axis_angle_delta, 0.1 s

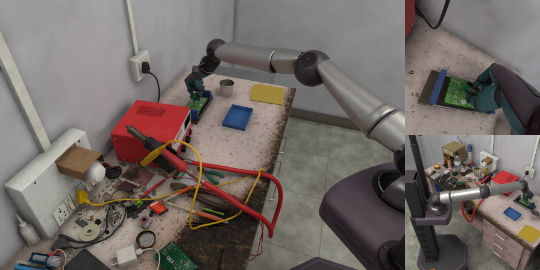R 795 213 61, -11 -7 -99, 86 50 -13, 0, tips 16 39 123, 17 53 125, 6 44 65, -10 42 57, -21 41 52. Camera -163 603 721, 71 -31 -64, -40 -91 -1

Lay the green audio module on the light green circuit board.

position: 0.0 0.0 -1.1; rotation: 0.07 -0.99 -0.15 0.1; thumb: 0.1 0.4 -0.1; index: 0.0 -0.3 -0.1; middle: 0.0 0.0 0.0; ring: 0.0 0.0 0.0; little: 0.0 0.0 0.0
